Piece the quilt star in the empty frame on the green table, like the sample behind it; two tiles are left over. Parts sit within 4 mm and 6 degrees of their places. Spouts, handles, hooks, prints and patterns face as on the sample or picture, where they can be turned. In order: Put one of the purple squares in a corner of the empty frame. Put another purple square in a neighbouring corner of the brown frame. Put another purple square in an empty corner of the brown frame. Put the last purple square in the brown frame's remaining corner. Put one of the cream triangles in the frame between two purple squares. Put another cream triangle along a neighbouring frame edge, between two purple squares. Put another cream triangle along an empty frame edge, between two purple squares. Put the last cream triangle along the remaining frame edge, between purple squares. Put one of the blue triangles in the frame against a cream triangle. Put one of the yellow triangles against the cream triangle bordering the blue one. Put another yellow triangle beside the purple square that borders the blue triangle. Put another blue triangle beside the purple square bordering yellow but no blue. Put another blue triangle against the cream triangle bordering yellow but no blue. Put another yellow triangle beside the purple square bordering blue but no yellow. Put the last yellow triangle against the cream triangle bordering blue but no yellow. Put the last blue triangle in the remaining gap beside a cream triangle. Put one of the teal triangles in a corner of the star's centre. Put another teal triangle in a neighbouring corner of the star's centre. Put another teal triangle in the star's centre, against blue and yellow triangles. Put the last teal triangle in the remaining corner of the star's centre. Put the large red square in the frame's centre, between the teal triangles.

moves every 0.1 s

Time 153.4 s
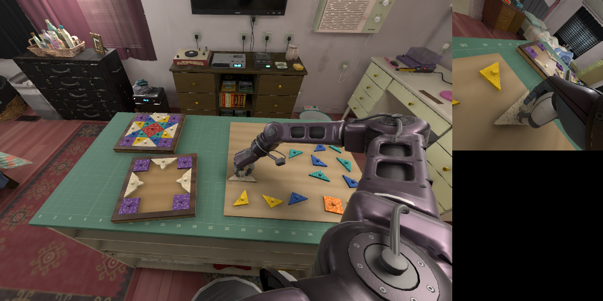C548 R516632349500600500402500481008t513524604i513554606m505537562r492534555l482533550e584559320 E472548

Rt500503500i500495500
Rt500504500i500494500
Ri501494500
Rt500504500i501494500
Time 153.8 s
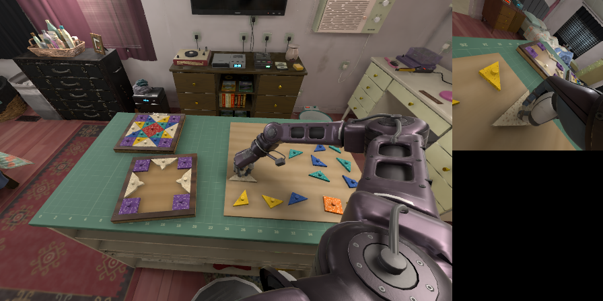C548 R516632349500600500402500481003t513527605i513549606m505537562r492534555l482533550e584560320 E472548

Rt500503499i501495498
R501500501i500496498m500500498r500500498l500500499
R501498501l500500498
R500492501i500498499m500500498r500500498
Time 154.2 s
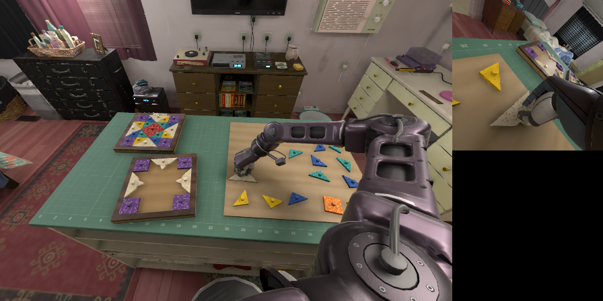C548 R516631349500600500402500481003t513527604i513548606m505537560r492534554l482533549e584559319 E472548

R499486501
R492478498500499500500
R482473494500498499500
R467476489500497500500
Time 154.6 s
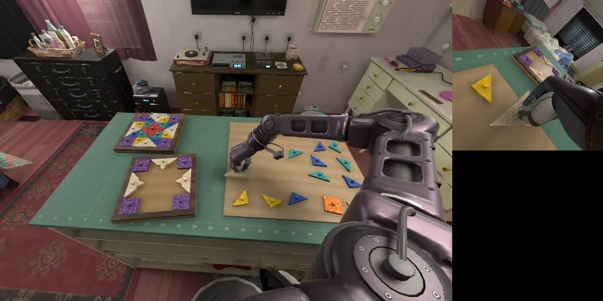C548 R513623347501600500402501480003t513527604i513548606m505537560r492534553l482533548e585557319 E472548

R456484484499497500500
R452492482499497500500
R450497481500496500500
R450500481500496501500e467498520
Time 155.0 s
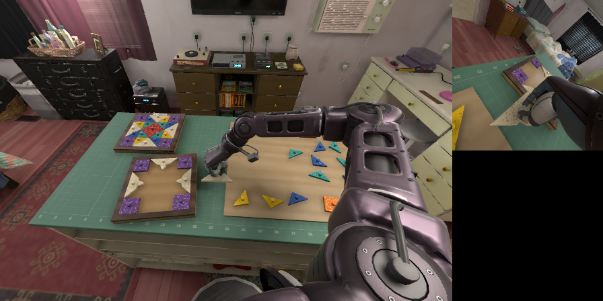C548 R491618338501600500403501474003t513527604i513548606m505537560r492534553l482533548e575557327 E472548

R451501481500497501500
R451501481500497500500
R451501481499496500500
R450501481500496501500
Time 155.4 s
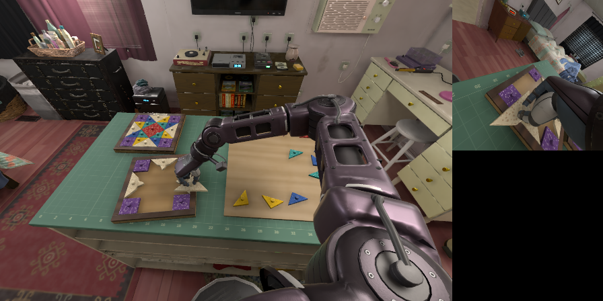C548 R470618330501600499405501469003t513527604i513548606m505537560r492534553l482533548e557558334 E472548

R450502481500497501500e451500511
R451504482500497501500
R454506483500496500500
R462510486
